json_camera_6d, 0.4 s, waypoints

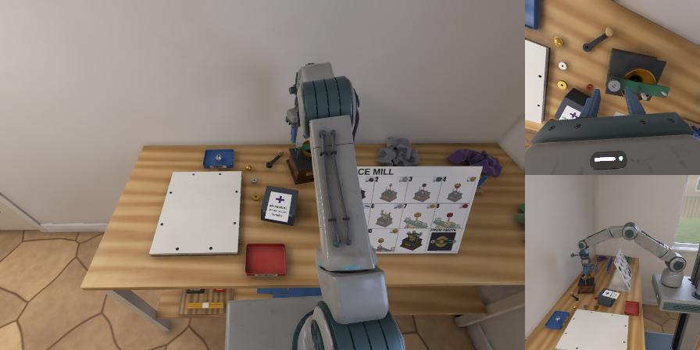R 138 -141 928, -1 66 75, 89 -34 32, 44. Base. Head -3 49. Camera 799, 0 -66 -75
{"arm": {"position": [0.138, -0.141, 0.928], "rotation": [-0.462, -0.668, 0.584, 0.887, -0.337, 0.316], "gripper": 0.044}, "base": [0.000, 0.000, 0.000], "head": [-0.051, 0.849]}

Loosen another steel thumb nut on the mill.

{"arm": {"position": [0.140, -0.117, 0.958], "rotation": [-0.427, -0.679, 0.596, 0.904, -0.317, 0.287], "gripper": 0.044}, "base": [0.000, 0.000, 0.000], "head": [-0.051, 0.849]}
